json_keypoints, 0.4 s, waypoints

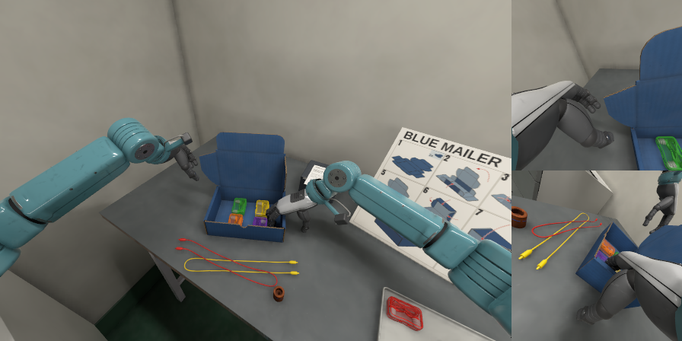R 541 -94 817, 1 -1 -100, 19 98 -1, 74, tips 15 3 124, 20 95 125, 4 89 124. L 655 183 937, 13 -38 -91, -95 -32 0, 53, tips 15 -13 124, 21 -81 125, 4 -81 125. Base. Head 0 38. Camera 177 0 1311, 78 0 -62, 0 -100 0
{"right": {"points": [539.6, -92.7, 936.6, 531.9, -140.7, 817.1, 549.5, -47.9, 816.1], "thumb": [15.1, 2.8, 124.3], "index": [20.4, 95.2, 124.8], "middle": [4.2, 89.3, 124.1]}, "left": {"points": [639.8, 229.3, 1046.4, 620.5, 171.7, 936.7, 689.7, 194.8, 936.6], "thumb": [15.2, -12.9, 124.4], "index": [20.7, -80.9, 125.5], "middle": [4.2, -80.9, 125.4]}, "base": [0.0, 0.0, 0.000], "head": [0.000, 0.672]}

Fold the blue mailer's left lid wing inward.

{"right": {"points": [541.4, -89.1, 916.3, 529.8, -146.1, 800.1, 548.6, -48.3, 793.1], "thumb": [15.2, 3.2, 124.3], "index": [20.7, 92.2, 125.6], "middle": [3.3, 101.5, 127.1]}, "left": {"points": [639.2, 215.6, 1046.5, 620.4, 156.7, 937.4, 689.5, 180.5, 937.1], "thumb": [15.4, -12.5, 124.4], "index": [20.7, -81.1, 125.5], "middle": [4.2, -80.3, 125.3]}, "base": [-0.1, 0.0, 0.000]}
